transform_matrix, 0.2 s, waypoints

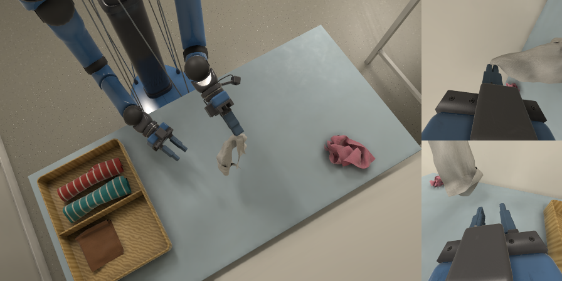R 564 -90 170, 89 38 -23, 43 -89 18, 36. L 662 91 397, 94 9 -34, -34 -3 -94, 2. Base. Camera 932 -107 1318, -29 12 -95, 49 87 -4
right matrix: 0.135 0.427 0.894 0.564 0.261 -0.886 0.384 -0.090 0.956 0.182 -0.231 0.170; gripper: 0.036
left matrix: 0.098 -0.340 0.935 0.662 -0.995 -0.031 0.093 0.091 -0.003 -0.940 -0.342 0.397; gripper: 0.002
base: 0.000 0.000 0.000

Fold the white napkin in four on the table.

right matrix: 0.105 0.354 0.929 0.567 0.280 -0.907 0.314 -0.080 0.954 0.227 -0.195 0.167
left matrix: 0.198 -0.335 0.921 0.667 -0.980 -0.065 0.187 0.083 -0.003 -0.940 -0.341 0.399; gripper: 0.003
